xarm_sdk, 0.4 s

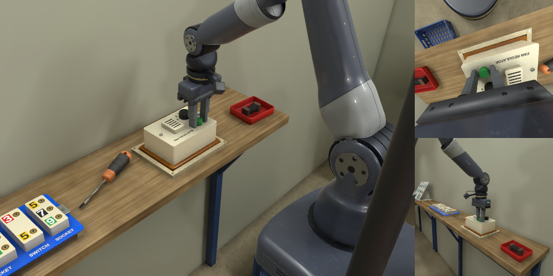R 511 32 88, 1 0 -100, -13 99 0, 30. Base. Camera -242 671 720, 61 -55 -57, -64 -76 4
arm.set_servo_cartesian([511.1, 32.4, 88.2, 179.9, 0.8, -172.4])
arm.set_gripper_position(232)
base.move(0.0, 0.0, 0.0)

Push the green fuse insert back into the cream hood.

arm.set_servo_cartesian([511.1, 31.5, 90.7, 179.5, 0.2, -172.4])
arm.set_gripper_position(273)
base.move(0.0, 0.1, 0.0)
